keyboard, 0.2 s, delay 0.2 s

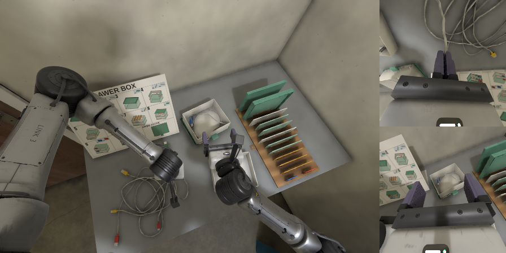R 96 535 203, -11 32 94, 99 1 12, 85. L -68 675 100, 0 100 0, -100 0 -5, 3. Base. Head 17 66. Camera 802, 0 91 41, 100 0 0

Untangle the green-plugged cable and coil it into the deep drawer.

L> d3 f25 s8 e1 x3
